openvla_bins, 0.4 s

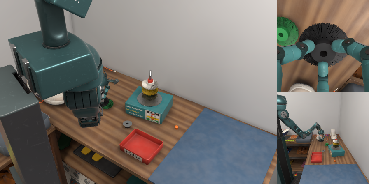R -199 33 1487, 0 80 60, -66 45 -60, 33, tips 0 -24 153, 21 12 152, -23 13 152. Base. Camera 1839, 0 -80 -60

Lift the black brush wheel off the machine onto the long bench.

101 176 157 129 118 119 32 128 128 128 128 128 128 128 128 128 128 128 128
